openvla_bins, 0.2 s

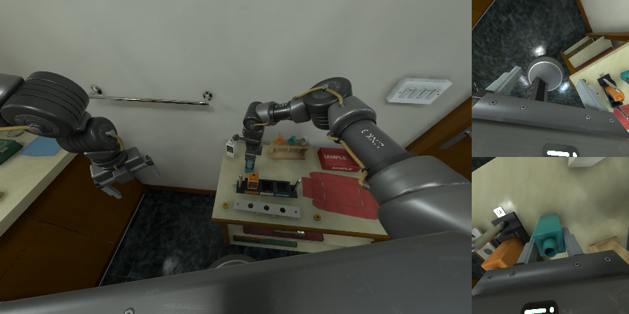R 75 23 797, 0 62 78, 24 -76 60, 46. L -304 83 490, 0 62 79, 81 -46 36, 110. Camera 1539, 0 -62 -79

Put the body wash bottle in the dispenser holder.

133 119 110 128 128 127 95 128 128 128 128 128 128 255
